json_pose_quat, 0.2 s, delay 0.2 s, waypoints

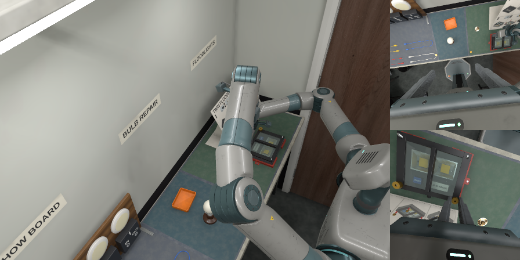R 569 -407 59, 0 0 -100, -12 99 0, 21. L 461 -7 547, 0 0 -100, 0 -100 0, 128. Base. Camera 208 673 1329, 38 -60 -71, -87 -49 -6
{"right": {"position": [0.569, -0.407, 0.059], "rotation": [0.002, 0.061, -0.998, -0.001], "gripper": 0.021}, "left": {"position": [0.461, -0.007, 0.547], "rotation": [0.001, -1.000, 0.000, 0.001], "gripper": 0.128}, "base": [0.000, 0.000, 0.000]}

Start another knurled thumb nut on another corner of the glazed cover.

{"right": {"position": [0.569, -0.407, 0.055], "rotation": [0.001, -0.160, -0.987, -0.001], "gripper": 0.016}, "left": {"position": [0.461, -0.007, 0.548], "rotation": [0.000, -1.000, 0.000, 0.001]}, "base": [-0.001, 0.000, 0.000]}
